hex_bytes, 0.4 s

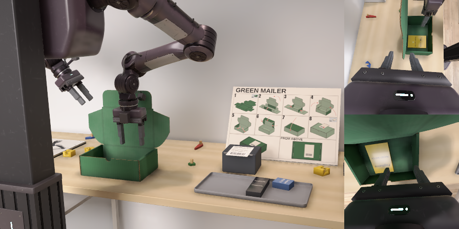R -155 369 1399, 3 100 4, 92 -1 -39, 67. L -345 239 1568, 62 78 -12, -36 14 -92, 45. Base. Camera 492, -1 19 98, 100 3 0

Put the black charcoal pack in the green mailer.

78FD637F278F9067F76D0800800800800800800975800800800
